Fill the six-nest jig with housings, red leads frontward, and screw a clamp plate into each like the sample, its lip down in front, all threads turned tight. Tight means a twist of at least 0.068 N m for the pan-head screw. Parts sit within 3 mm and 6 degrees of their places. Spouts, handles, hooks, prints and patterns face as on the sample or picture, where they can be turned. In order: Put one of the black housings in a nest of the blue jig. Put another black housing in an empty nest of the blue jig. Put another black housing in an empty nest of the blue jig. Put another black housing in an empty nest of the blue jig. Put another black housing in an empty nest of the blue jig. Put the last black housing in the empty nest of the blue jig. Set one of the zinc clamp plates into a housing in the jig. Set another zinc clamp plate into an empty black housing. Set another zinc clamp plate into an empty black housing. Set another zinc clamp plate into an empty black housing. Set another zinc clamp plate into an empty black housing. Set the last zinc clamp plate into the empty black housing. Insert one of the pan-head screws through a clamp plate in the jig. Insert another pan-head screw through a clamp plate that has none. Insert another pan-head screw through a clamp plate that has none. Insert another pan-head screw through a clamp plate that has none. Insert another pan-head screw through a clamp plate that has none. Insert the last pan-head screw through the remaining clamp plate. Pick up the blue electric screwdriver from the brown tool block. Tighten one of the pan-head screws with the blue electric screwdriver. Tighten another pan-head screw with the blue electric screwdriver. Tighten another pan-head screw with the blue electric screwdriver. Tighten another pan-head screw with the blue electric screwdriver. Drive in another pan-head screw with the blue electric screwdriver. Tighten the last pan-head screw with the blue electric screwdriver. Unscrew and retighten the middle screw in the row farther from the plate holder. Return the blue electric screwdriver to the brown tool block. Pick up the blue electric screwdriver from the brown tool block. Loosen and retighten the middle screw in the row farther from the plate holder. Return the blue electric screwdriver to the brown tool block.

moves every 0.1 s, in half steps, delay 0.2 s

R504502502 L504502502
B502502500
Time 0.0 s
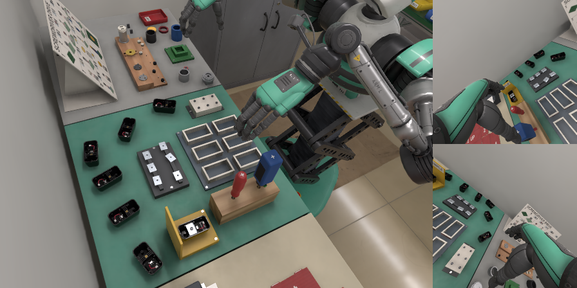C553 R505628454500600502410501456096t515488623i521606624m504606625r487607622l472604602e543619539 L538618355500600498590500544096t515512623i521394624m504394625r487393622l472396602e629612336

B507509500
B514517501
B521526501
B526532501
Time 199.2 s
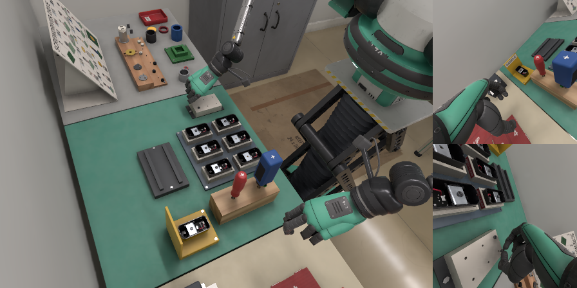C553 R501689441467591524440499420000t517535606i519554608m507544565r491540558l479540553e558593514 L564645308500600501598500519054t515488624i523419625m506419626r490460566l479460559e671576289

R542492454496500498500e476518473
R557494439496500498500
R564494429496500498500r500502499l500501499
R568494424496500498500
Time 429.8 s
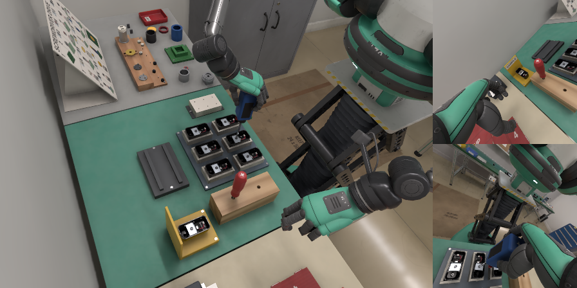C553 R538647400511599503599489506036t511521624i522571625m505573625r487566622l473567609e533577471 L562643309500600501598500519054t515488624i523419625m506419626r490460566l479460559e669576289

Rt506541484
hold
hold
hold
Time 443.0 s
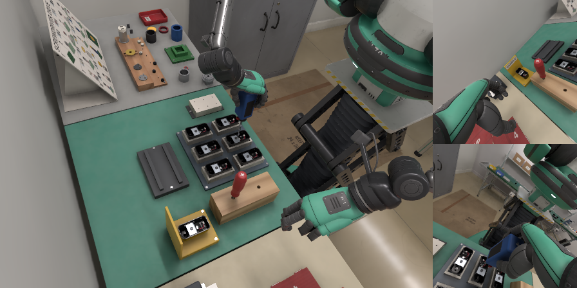C553 R538648403510599508592488538036t512521624i522571625m505573625r487565622l473567609e532577464 L562643309500600501598500519054t515488624i523419625m506419626r490460566l479460559e669575289

hold
hold
hold
hold
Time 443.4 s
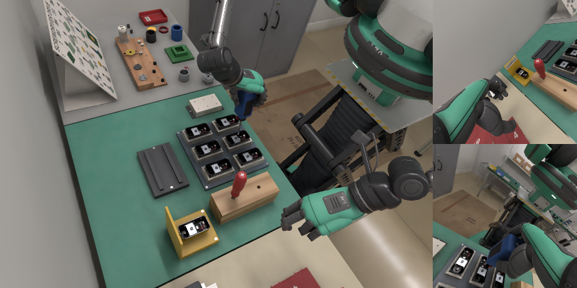C553 R538648404510599508592488538036t512521624i522571625m505573625r487565622l473567609e532577464 L562643309500600501598500519054t515488624i523419625m506419626r490460566l479460559e669575289

hold
hold
hold
R508498502
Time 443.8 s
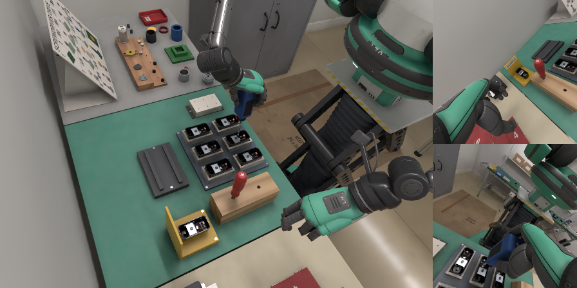C553 R537648404510599508592488538036t512521624i522571625m505573625r487565622l473567609e532577464 L562643309500600501598500519054t515488624i523419625m506419626r490460566l479460559e669575289

R513494502
R512484503
R506474501
R496476494500502500500
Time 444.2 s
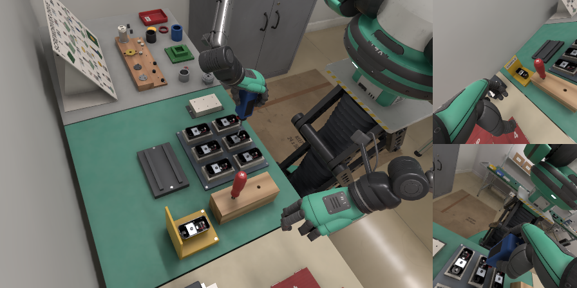C553 R539648404510599508592488538036t512521624i522571625m505573625r487565622l473567609e532577464 L562643309500600501598500519054t515488624i523419625m506419626r490460566l479460559e669575289

R490486484500504500500
R482494473500508500500
R481498471499508502500
R487504480499506502500
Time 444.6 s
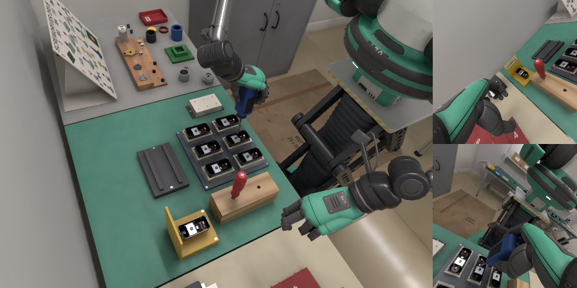C553 R537644401510599508592488536036t512521624i522571625m505573625r487565622l473567609e532575464 L562643309500600501598500519054t515488624i523419625m506419626r490460566l479460559e669575289

R495508493
R500508500
hold
hold
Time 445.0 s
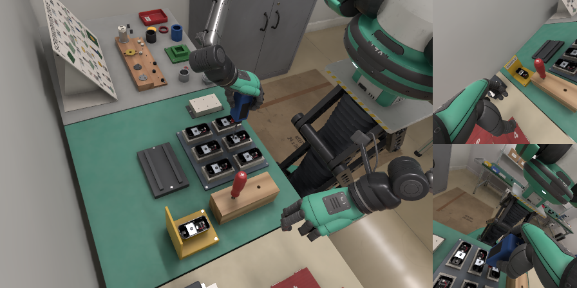C553 R534645397510599507594489533036t512521624i522571625m505573625r487565622l473567609e532577459 L562643309500600501598500519054t515488624i523419625m506419626r490460566l479460559e669575289

R504500502
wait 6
R504500502e500502473
R504504500
R505508498
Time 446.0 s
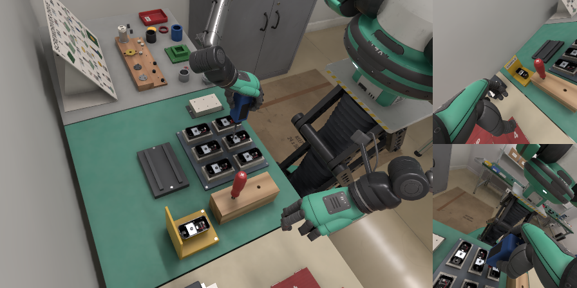C553 R534645397509599507594489533036t512521624i522571625m505573625r487565622l473567609e532577459 L562643309500600501598500519054t515488624i523419625m506419626r490460566l479460559e669575289

R504510500
R504508502
R504508502
R505506503
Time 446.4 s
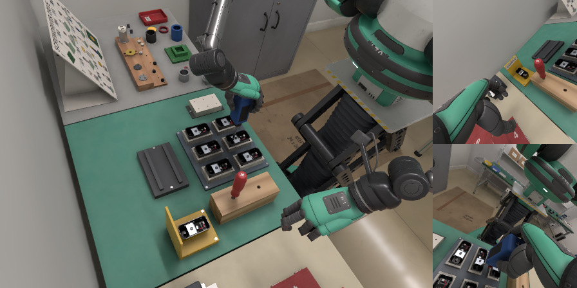C553 R534647396509599507594489533036t512521624i522571625m505573625r487565622l473567609e532577458 L562643309500600501598500519054t515488624i523419625m506419626r490460566l479460559e669575289

R507502504
R506500505
R506498505
R506498505
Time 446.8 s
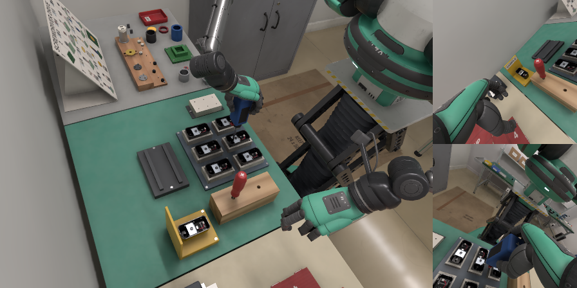C553 R534648397509599507594489533036t512521624i522571625m505573625r487565622l473567609e532578458 L562643309500600501598500519054t515488624i523419625m506419626r490460566l479460559e669575289

R507498504
R507500504
R506500505
hold
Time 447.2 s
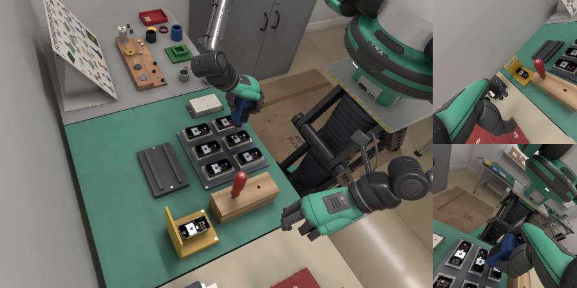C553 R535648397509599507594489533036t512521624i522571625m505573625r487565622l473567609e532578459 L562643309500600501598500519054t515488624i523419625m506419626r490460566l479460559e669575289

hold
hold
R505498503
hold
hold
